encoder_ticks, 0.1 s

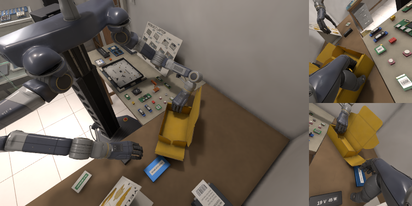R joints 86 86 -114 113 99 -25 -30, 416 -240 126, 13 12 -98, 72 67 18, 74, tips 15 2 124, 21 91 125, 4 91 125, -13 93 122, -27 90 109. L joints 39 47 -60 66 77 -95 -92, 477 170 38, 0 -1 -100, 30 95 -1, 3, tips 19 -42 121, 19 -63 125, 4 -57 124, -12 -53 120, -27 -61 109. Torso joints 604. Base. Camera 648 -389 805, -32 53 -78, 87 50 -2
3029,3022,750,3332,3176,1762,1706,74,15,2,124,21,91,125,4,91,125,-13,93,122,-27,90,109,2491,2586,1364,2795,2925,970,1006,3,19,-42,121,19,-63,125,4,-57,124,-12,-53,120,-27,-61,109,604,0,0,2048

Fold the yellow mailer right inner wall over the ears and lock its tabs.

3028,3022,750,3331,3176,1761,1706,74,15,2,124,21,91,125,4,91,125,-13,92,122,-28,93,108,2463,2606,1359,2761,2933,949,952,0,11,-63,111,20,-43,118,4,-54,122,-12,-52,120,-27,-62,109,604,0,0,2048
